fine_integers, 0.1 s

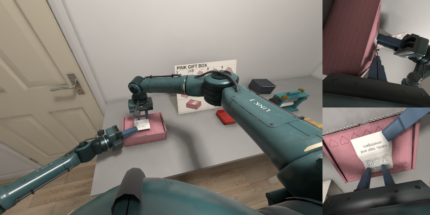R 548 -3 86, 8 1 -100, 0 100 1, 31. L 467 42 94, 44 -89 -14, 6 -13 99, 0. Base. Head -11 43. Camera 109 -16 555, 72 -14 -68, -20 -98 0
54808,-260,8597,-3,30617,133,3080,46660,4156,9359,16786,3912,3378,0,0,0,0,-1992,7517

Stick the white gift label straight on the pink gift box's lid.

54906,-283,7997,-7,30618,169,3058,46650,4063,9451,16719,3860,3278,1200,5,-7,0,-1989,7517
